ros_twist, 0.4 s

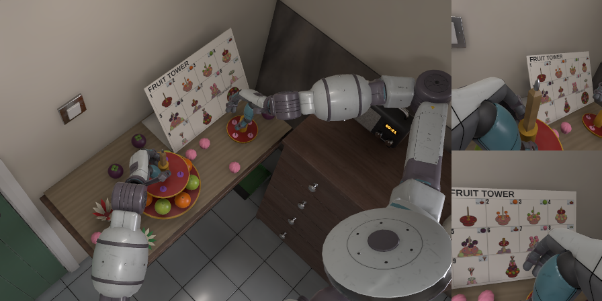R 716 -278 176, 18 40 -90, 90 -43 -1, 56, tips 21 20 153, 30 97 155, 6 96 155. L 719 59 227, -15 -59 -79, -97 25 0, 26, tips 22 -34 153, 31 -80 154, 6 -81 154. Base. Camera 193 463 1577, 28 -39 -88, -70 -71 9

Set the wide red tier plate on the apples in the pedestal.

right_twist: {linear: {x: 0.000, y: 0.000, z: 0.000}, angular: {x: 0.00, y: 0.00, z: 0.00}}
right_gripper: {position: 0.058}
right_thumb: {thumb_x: 0.000, thumb_y: -0.004, thumb_z: 0.000}
right_index: {index_x: 0.000, index_y: 0.003, index_z: 0.000}
right_middle: {middle_x: 0.000, middle_y: 0.004, middle_z: 0.000}
left_twist: {linear: {x: 0.000, y: 0.000, z: -0.030}, angular: {x: 0.00, y: 0.00, z: 0.00}}
left_gripper: {position: 0.011}
left_thumb: {thumb_x: -0.002, thumb_y: 0.014, thumb_z: 0.005}
left_index: {index_x: -0.001, index_y: -0.009, index_z: 0.003}
left_middle: {middle_x: 0.001, middle_y: -0.003, middle_z: 0.002}
cmd_vel: {linear: {x: 0.000, y: 0.000}, angular: {z: 0.000}}
